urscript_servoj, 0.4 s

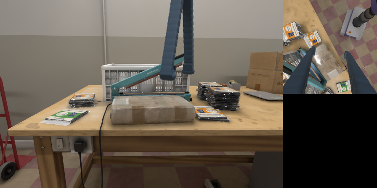R joints 34 37 104 -2 39 -43, 594 -389 948, -1 -1 -100, -17 99 -1, 179. Torso joints 223. Camera 323 93 997, 67 -71 -23, -72 -69 1
servoj([0.5935, 0.6536, 1.8122, -0.0269, 0.6802, -0.7443])
rq_move(15)
set_torso([0.223])

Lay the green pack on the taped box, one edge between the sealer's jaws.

servoj([0.4678, 0.7024, 1.7354, -0.0072, 0.7040, -0.7173])
rq_move(19)
